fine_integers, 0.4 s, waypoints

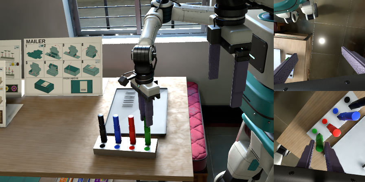R 464 -82 925, 0 0 -100, 33 -94 0, 30. L 310 207 1200, 0 0 -100, 0 100 0, 128. Base. Camera 599 831 1591, -10 -86 -51, -99 16 -7
46433,-8188,92541,30953,5206,44,2991,31025,20741,120035,-28,31410,-10,12800,0,0,0

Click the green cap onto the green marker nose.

46236,-8157,91741,30959,5154,-52,0,30964,20709,120062,-28,31413,-12,12800,-71,-5,4
